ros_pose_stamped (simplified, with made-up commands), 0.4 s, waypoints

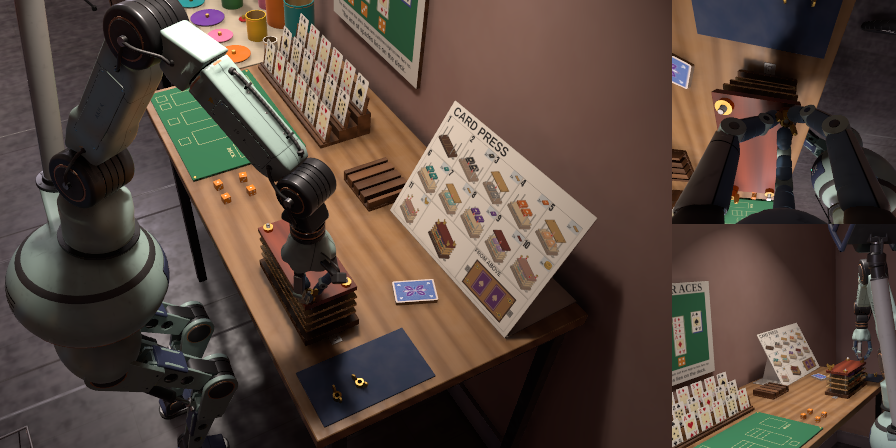R 254 -383 142, 0 1 -100, -94 35 0, 12, tips 0 -13 147, 15 5 147, -11 7 142. Base. Camera -50 -1092 1079, 32 63 -71, 89 -45 0
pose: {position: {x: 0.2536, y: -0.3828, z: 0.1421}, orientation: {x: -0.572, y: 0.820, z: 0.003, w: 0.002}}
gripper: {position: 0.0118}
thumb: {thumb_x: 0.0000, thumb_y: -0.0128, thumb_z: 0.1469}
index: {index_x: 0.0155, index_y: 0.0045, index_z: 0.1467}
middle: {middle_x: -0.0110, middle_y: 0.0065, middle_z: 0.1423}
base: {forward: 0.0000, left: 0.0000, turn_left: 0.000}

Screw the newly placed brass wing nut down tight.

pose: {position: {x: 0.2508, y: -0.3836, z: 0.1421}, orientation: {x: -0.524, y: 0.852, z: 0.002, w: 0.003}}
gripper: {position: 0.0000}
thumb: {thumb_x: 0.0000, thumb_y: -0.0037, thumb_z: 0.1426}
index: {index_x: 0.0011, index_y: 0.0012, index_z: 0.1402}
middle: {middle_x: -0.0102, middle_y: 0.0060, middle_z: 0.1419}
base: {forward: -0.0001, left: 0.0000, turn_left: 0.000}
